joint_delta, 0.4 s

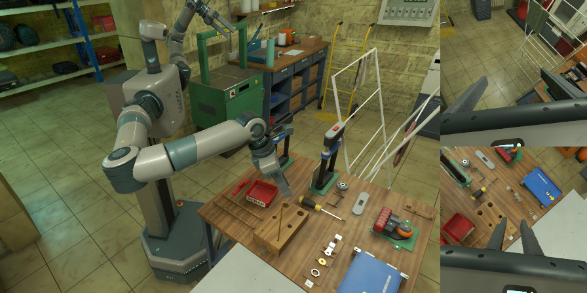R joints 105 67 -94 101 -92 75 24, 662 -439 1137, 42 9 -90, 19 -98 -1, 32. L joints 70 117 -8 125 -68 92 62, 301 527 1427, 74 14 -66, 46 -82 34, 128. Torso joints 753. Base. Camera 630 -1055 1709, -22 80 -56, 97 23 -7

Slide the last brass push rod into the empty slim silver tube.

R497507477507491476501500 B500500500
